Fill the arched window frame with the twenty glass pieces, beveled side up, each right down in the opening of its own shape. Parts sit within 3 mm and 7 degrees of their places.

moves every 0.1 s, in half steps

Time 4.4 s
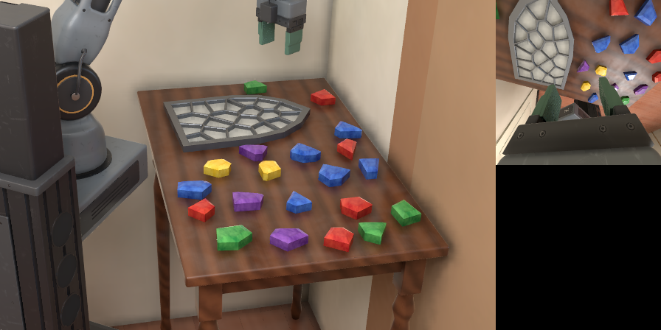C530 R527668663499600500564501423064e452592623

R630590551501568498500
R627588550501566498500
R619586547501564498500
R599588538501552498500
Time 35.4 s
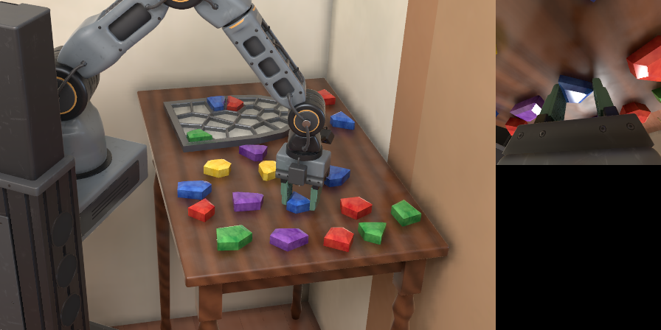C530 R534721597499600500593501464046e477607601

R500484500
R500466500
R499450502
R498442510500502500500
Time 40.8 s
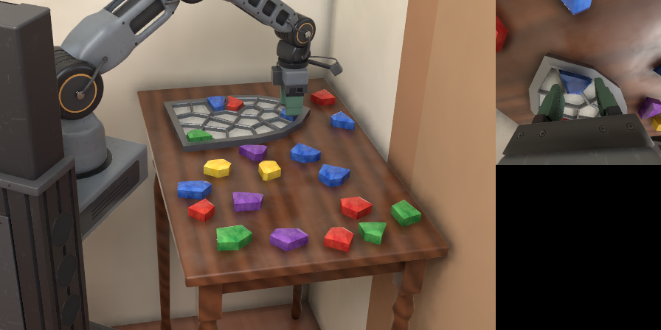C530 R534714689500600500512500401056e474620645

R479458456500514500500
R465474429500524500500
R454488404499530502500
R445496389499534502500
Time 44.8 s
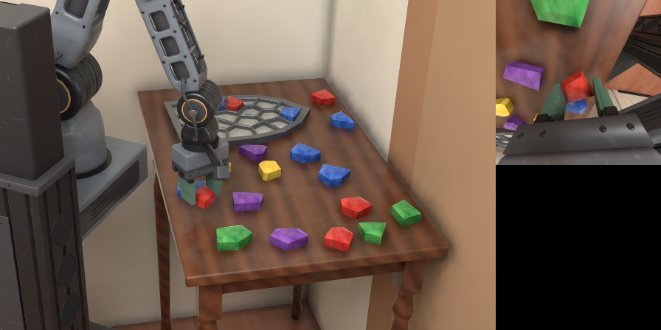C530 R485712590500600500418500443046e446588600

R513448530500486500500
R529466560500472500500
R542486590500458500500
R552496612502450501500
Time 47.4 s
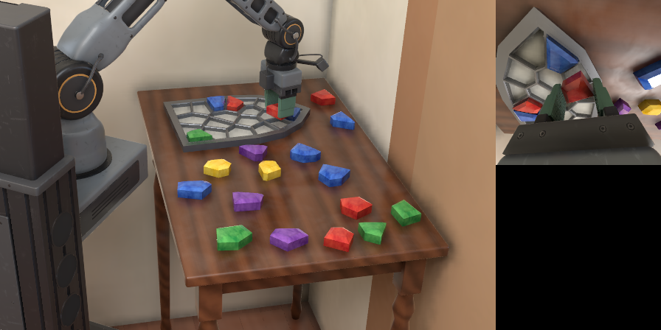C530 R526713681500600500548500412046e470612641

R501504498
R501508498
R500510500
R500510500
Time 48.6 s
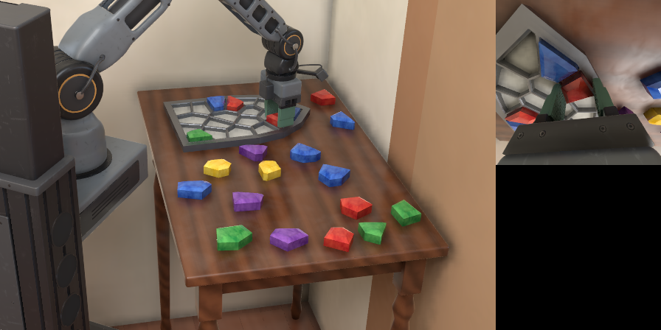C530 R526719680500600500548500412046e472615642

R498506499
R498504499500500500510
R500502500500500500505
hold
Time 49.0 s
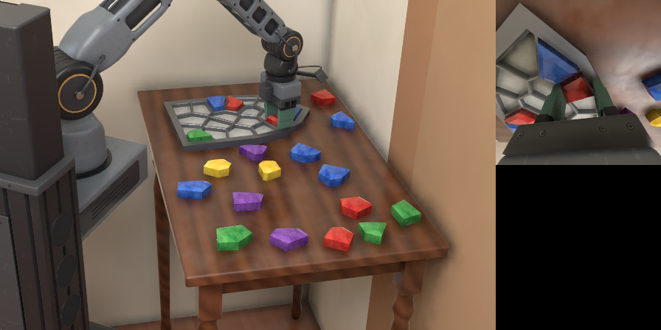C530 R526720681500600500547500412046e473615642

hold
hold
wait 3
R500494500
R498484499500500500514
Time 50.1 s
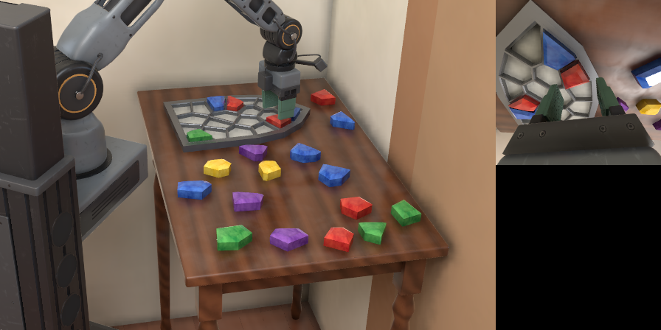C530 R525711678500600500551500414060e469609639

R448482428500472500500
R434494404500462500500
R426500392499456502500
R423502389497456501500
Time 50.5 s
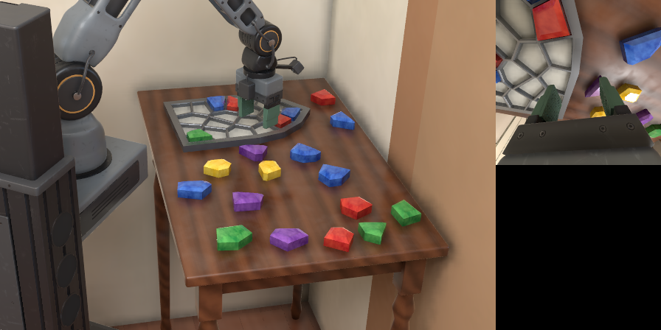C530 R514709662500600501568500427065e460598629

R425506392498456499500
R427512397498458499500
R440522416497466501500
R457528438499476502500
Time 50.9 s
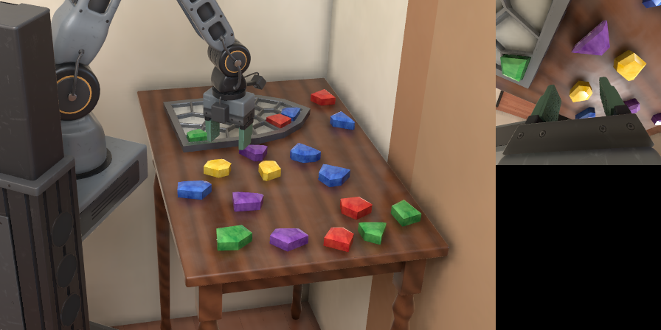C530 R496711637501600500589500454065e452591619

R478524465499486502500
R492514483
R497506497
hold
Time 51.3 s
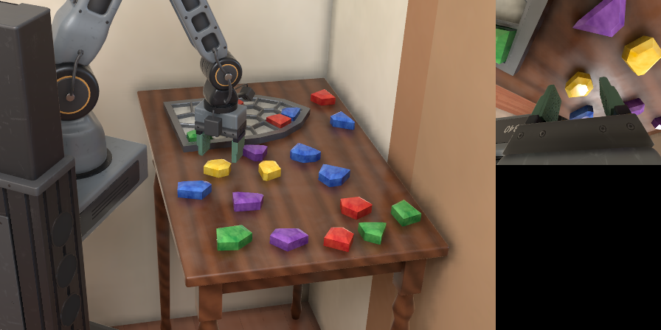C530 R493715632500600500592500460065e453591618

R500500500
hold
R500502500500498500500
R500508500
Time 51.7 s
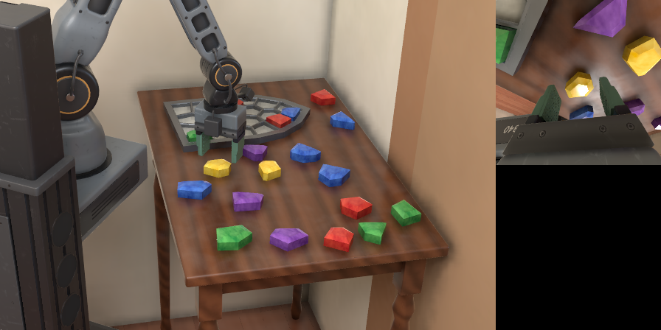C530 R493715632500600500592500461065e453591618

R502516501500498500500
R502522501500498500500
R500522500
R500518500
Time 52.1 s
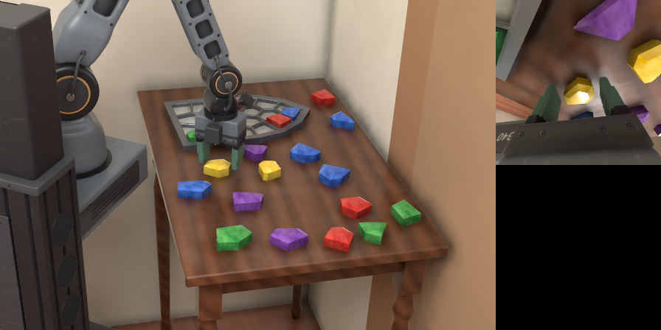C530 R493720632500600500592500462065e457593619

R500512500500500500478
hold
hold
R500500500
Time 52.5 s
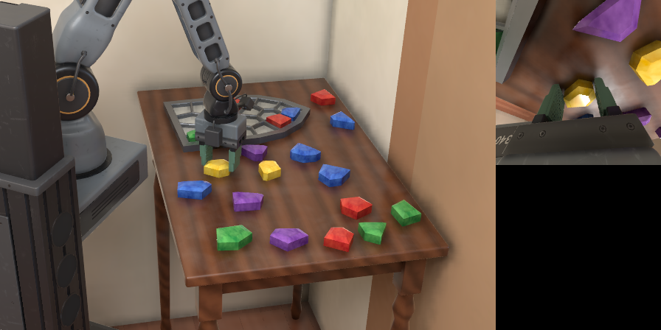C530 R493721632500600500592500462051e458594620

hold
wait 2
R500494500
R500484500
R500464500
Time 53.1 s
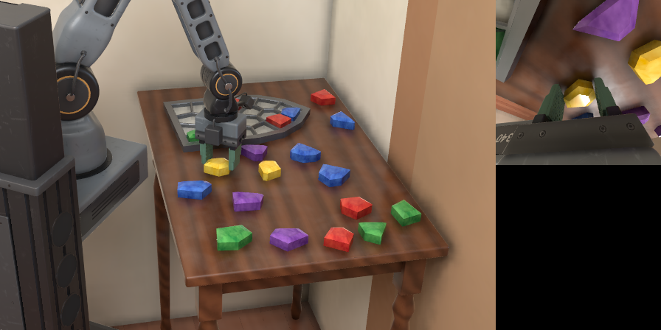C530 R493719632500600500592500462051e457593619

R501448503500498500500
R504442511500494500500
R511448526500488500500
R524466556500476500500
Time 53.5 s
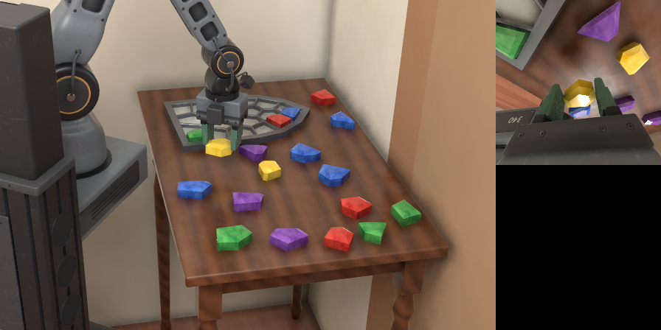C530 R495708635500600500594500466051e448589617

R537486586500464500500
R547496609500454500500
R552498622500448500500
R555500626500444500500
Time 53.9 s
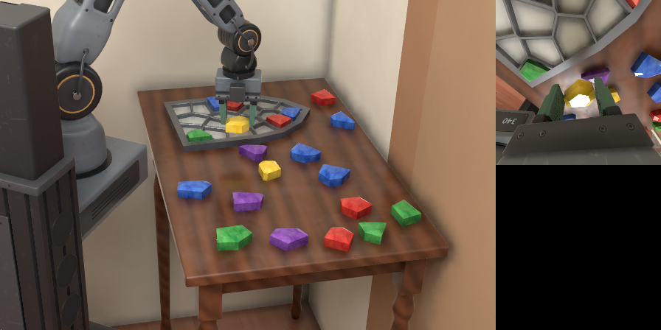C530 R502706654500600500600500493051e454594627

R555500626500444500500
R553500625501446498500
R551500620503448499500
R543500599502458501500
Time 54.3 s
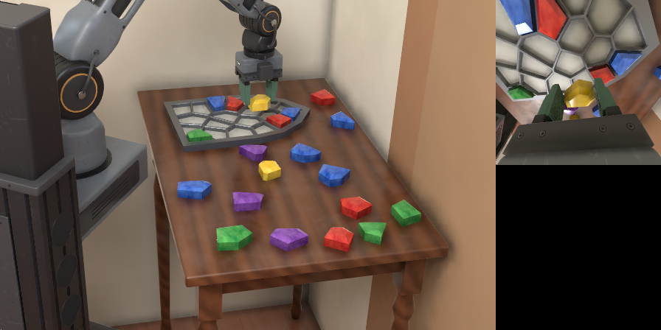C530 R515706684500600499592500538051e462605641

R532500572501468498500
R519506541501480498500
R510514517
R502524505
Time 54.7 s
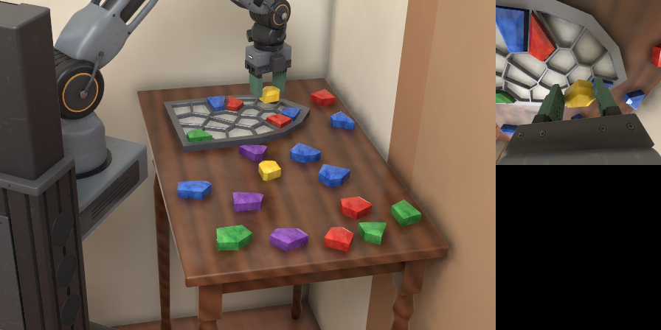C530 R520707695500600500585500552051e466612647

R499528502
R500524500
R503512499
R501504498
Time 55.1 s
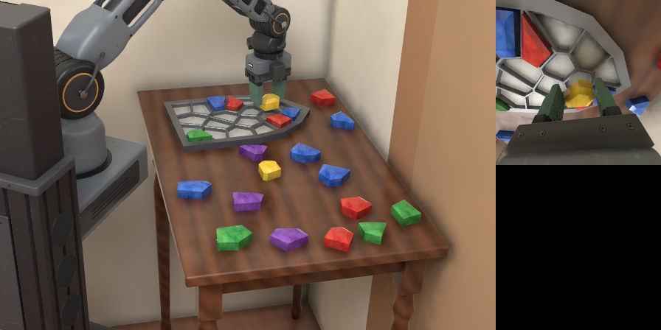C530 R520712695500600500585500552051e467614648

hold
R500500500
hold
hold
R500504500500498500500
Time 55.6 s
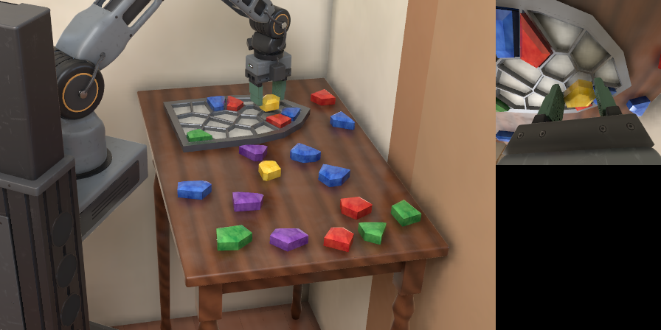C530 R520713695500600500585500552051e467614648

R498508499
R498510499
R500510500
R500510500
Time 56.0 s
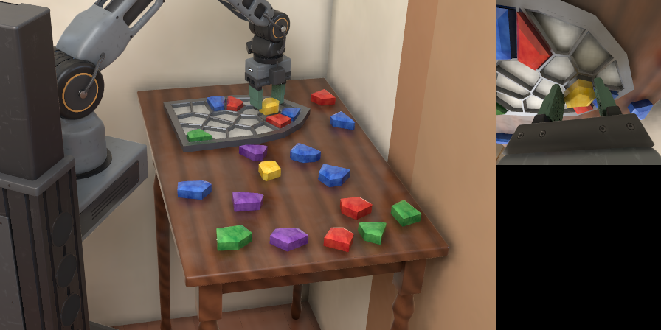C530 R520715695500600500585500553051e468615648

R500510500
R500510500
R500512500
R500512500
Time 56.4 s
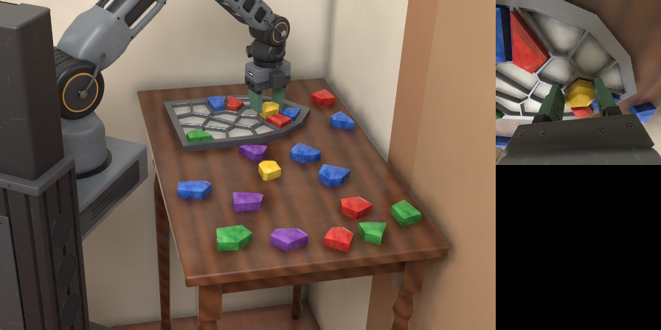C530 R520717695500600500585500553051e469616649

R500510500
R500508500
R500506500
R500504500
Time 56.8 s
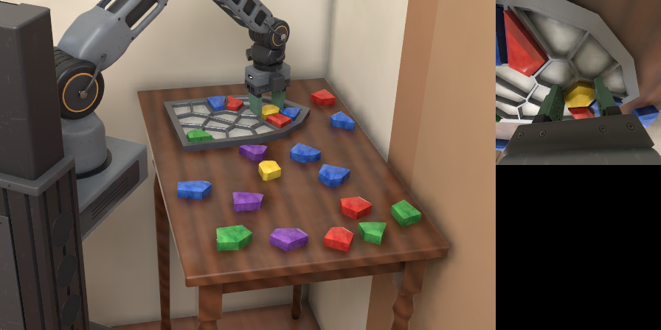C530 R520719695500600500585500553051e469618649

R500504500500500500510
R500502500500500500504
hold
hold
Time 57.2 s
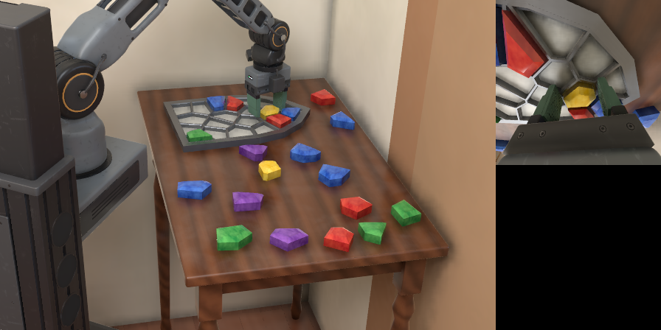C530 R520720695500600500585500553060e469618650

hold
hold
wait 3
R500494500
R500486500500500500507
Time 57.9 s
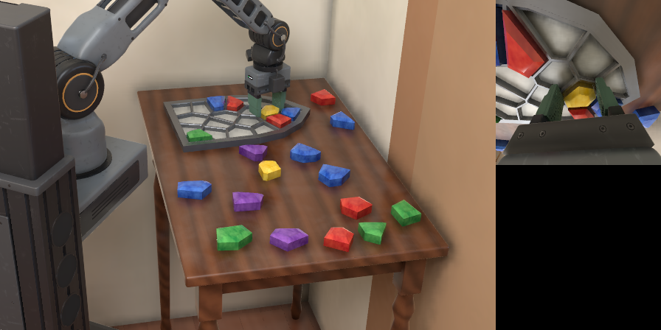C530 R520719695500600500585500553055e469618649

R499472497
R501458494500504500500
R499456476500516500500
R498462454500530500500
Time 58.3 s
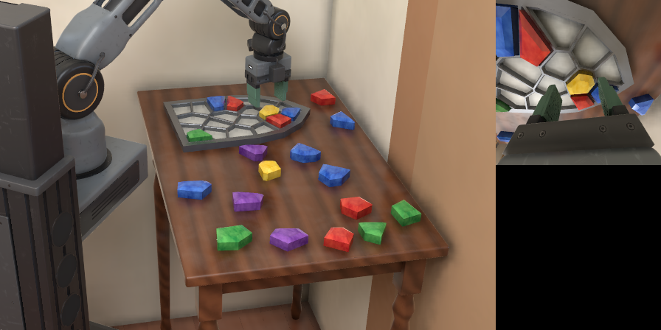C530 R520712693500600500587500548062e467613646

R498476423500550500500
R498490399500568500500
R498500382502578501500
R497500375502582501500
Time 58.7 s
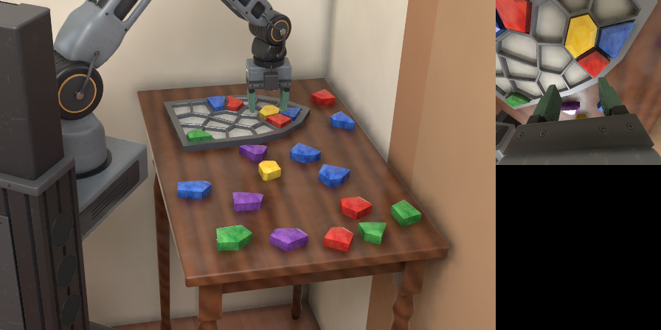C530 R519709672500600500600500503062e465604635

R497500370500584500500
R496502372499584502500
R498508377499582502500
R499516386498576499500
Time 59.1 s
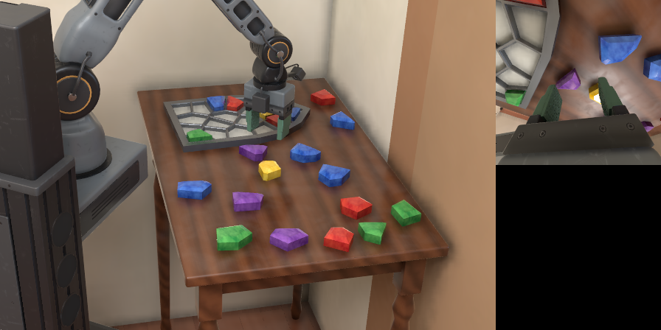C530 R519709644500600501582501443062e463598623

R498524408498562499500
R500528435500544500500
R500524463499524502500
R500512485
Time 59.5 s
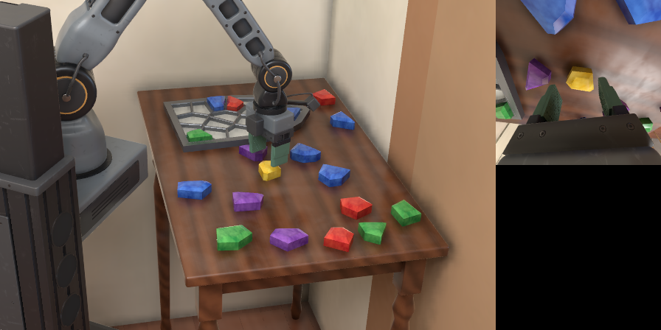C530 R518714629500600500558501418062e466598617

R499504497498502499500
R500502500
hold
hold
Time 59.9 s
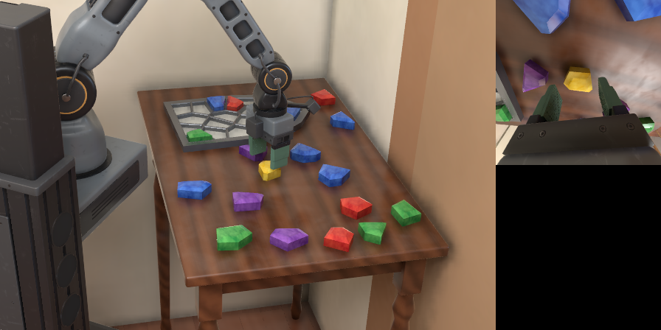C530 R518715629500600500557500418062e466599617

R499508502
R499516502
R500522500
R502522501500498500500
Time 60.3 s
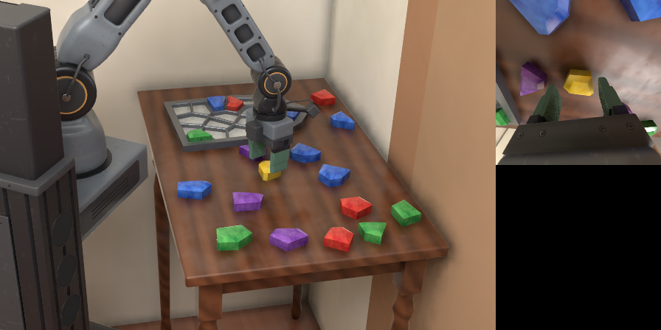C530 R518718629500600500557500418062e468600617

R502518501
R500512500500500500478
hold
R500502500
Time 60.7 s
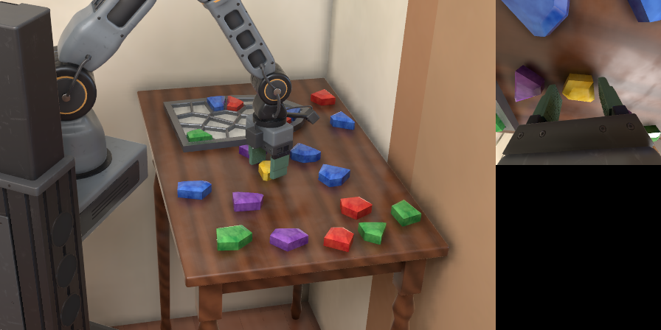C530 R518721629500600500558500418062e470602618

hold
hold
hold
hold
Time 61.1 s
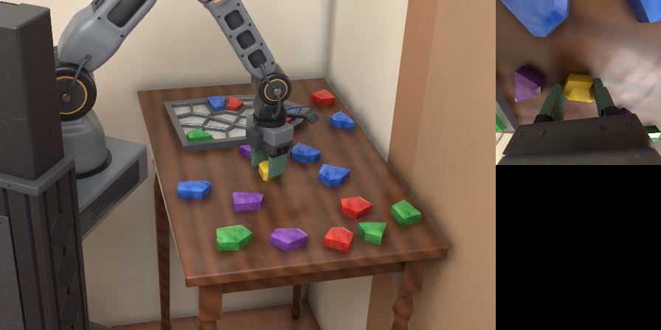C530 R518721629500600500558500418047e470602618

R500492500
R500482500
R498464499
R499446502
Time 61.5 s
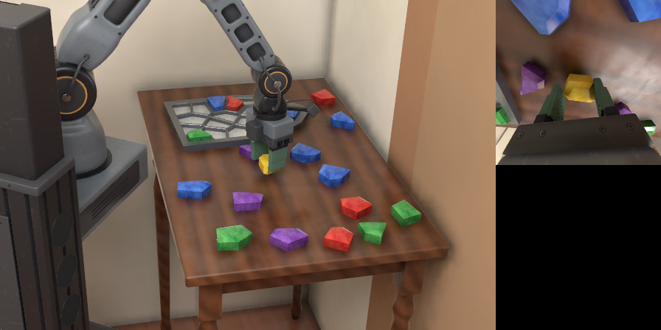C530 R518717629500600500558500418047e467600617

R498442514500504500500
R495448533500510500500
R492468564500520500500
R490486596502530501500
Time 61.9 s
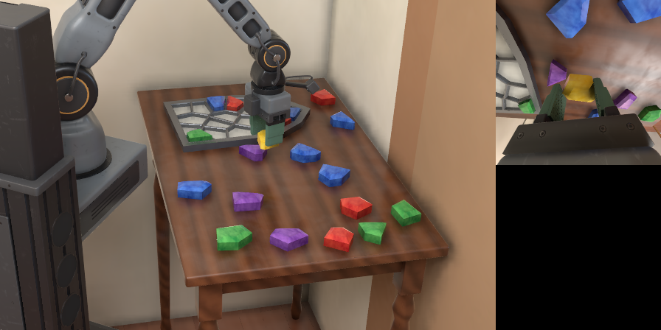C530 R517706639500600499548499412047e460595619

R488496621502536501500
R484498634502540501500
R482500638502542501500
R484502639503542499500
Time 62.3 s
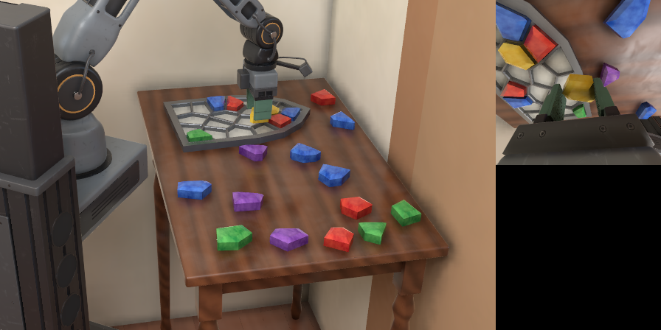C530 R514706668500600499520499402047e460599631

R485506637503542499500
R485512631502540501500
R487522607502532501500
R490530579502524501500
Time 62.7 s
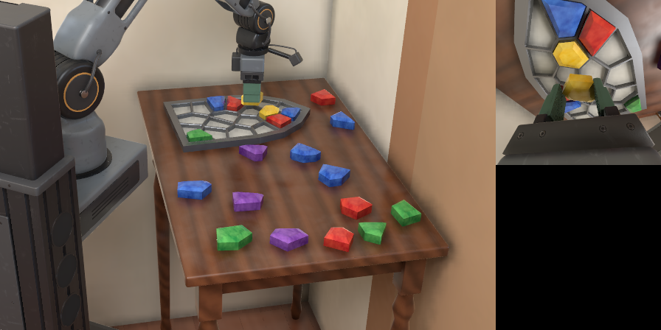C530 R510710693500600499493499400047e461607645

R496524546503514499500
R500516520501506498500
R500506504
hold
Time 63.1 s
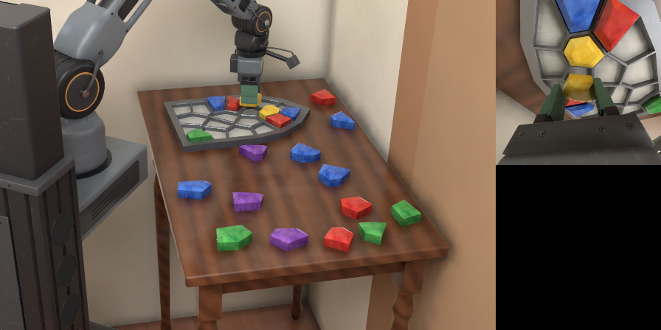C530 R510713698500600500488500401047e462611649

hold
R500500500
R500504500
R500508500
R500510500
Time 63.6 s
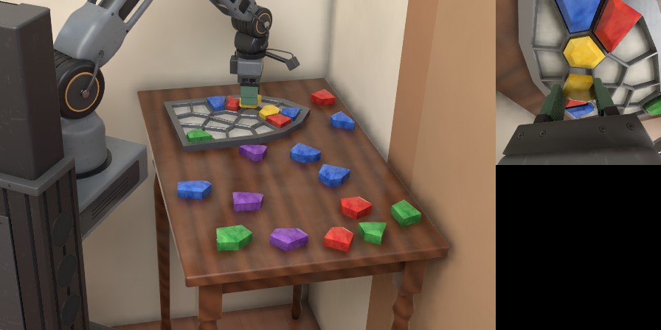C530 R510714698500600500488500401047e463611649

R500512500
R500512500
R501510498
R501510498
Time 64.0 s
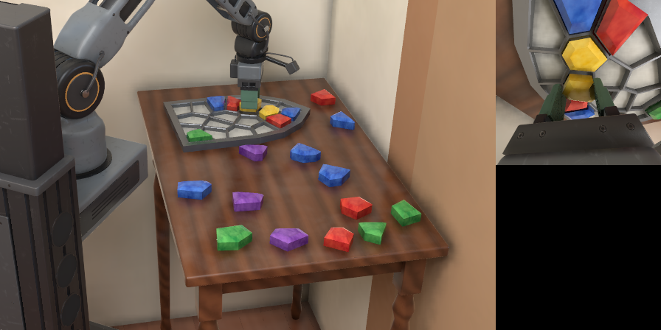C530 R510716698500600500489500401047e463612650

R500510500
R500510500
R500510500
R500508500
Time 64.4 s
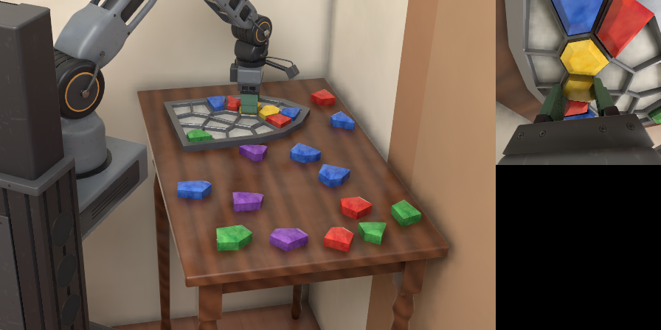C530 R510719697500600500488500401047e464614651

R500506500
R500506500
R500506500500500500510
R500502500500500500504
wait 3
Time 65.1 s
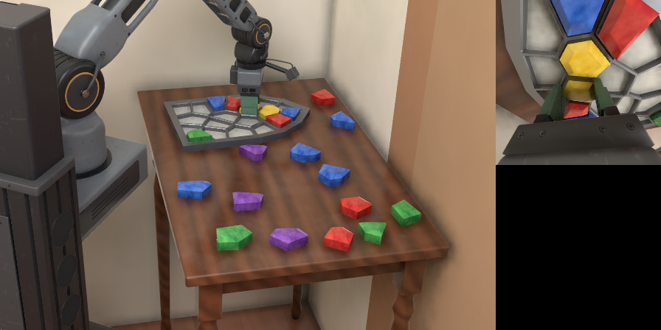C530 R510720697500600500488500401047e465614651

hold
hold
hold
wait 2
R500494500
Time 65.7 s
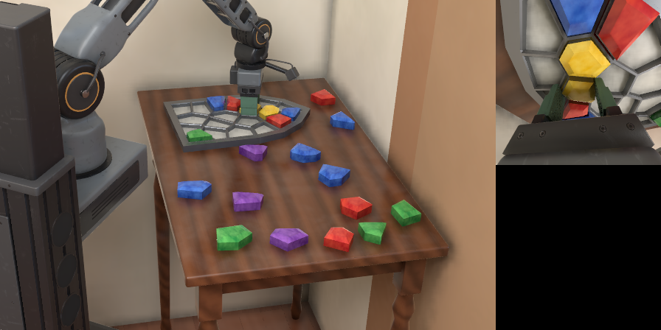C530 R510720697500600500488500401051e465614651

R500484500502500501512
R501466498
R505452493500498500500
R517450475498494499500
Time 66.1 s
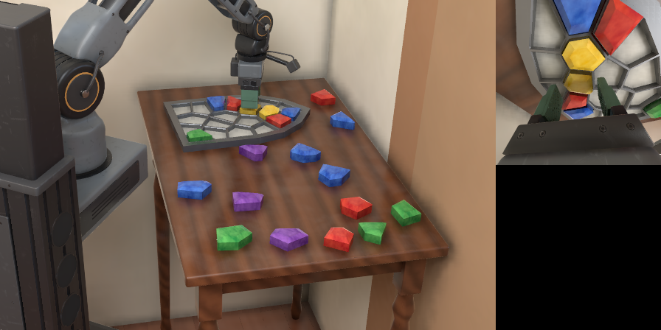C530 R510715697500600501489501401059e463611649

R533458453499490497500
R552474424500486496500
R567488405500480496500
R573498394498476495500
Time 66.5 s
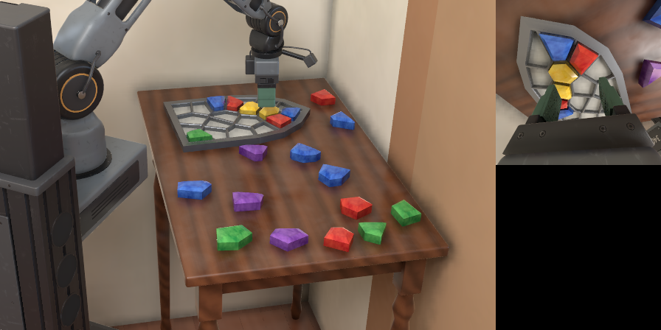C530 R521707682503600501500501400063e465606640

R577500391499476493500
R578500390499476493500
R578500388501476494500
R578500390501476494500
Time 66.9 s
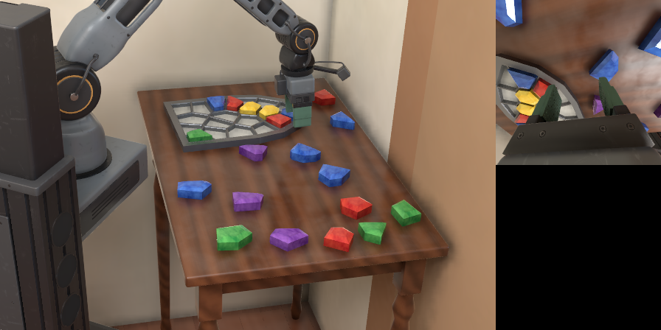C530 R536707661507600501516500401063e472606629

R578500390501476494500
R578500390501476494500
R578500390501476492500
R578500390501476492500
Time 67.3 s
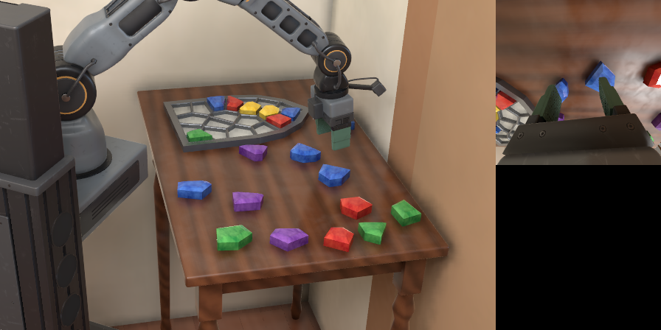C530 R553707637510599505534501406063e479611617

R578500390501476494500
R578500390501476494500
R577500391502478494500
R573508394502478494500
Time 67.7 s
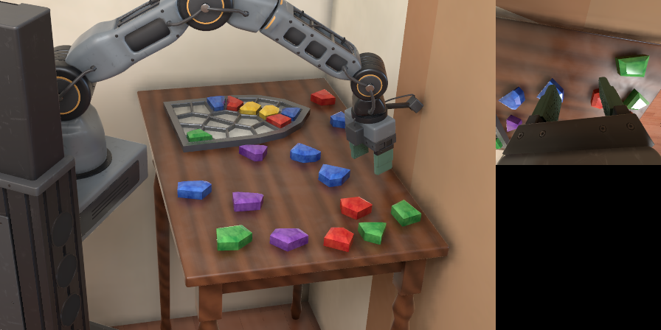C530 R572707610514599509553501415063e488621606

R569520399502478496500
R557530418501482498500
R543536440499486497500
R525528467
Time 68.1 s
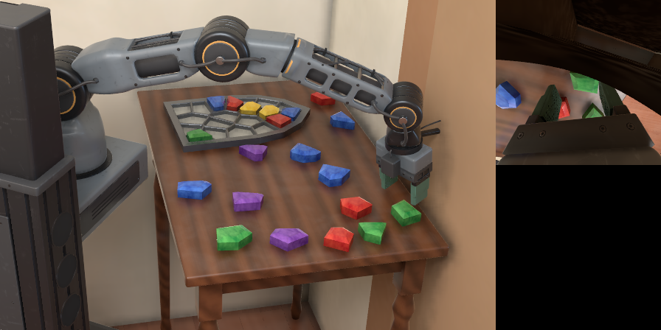C530 R583712593514598512563501422063e496642596

R512516488
R505506498500500500500
hold
hold
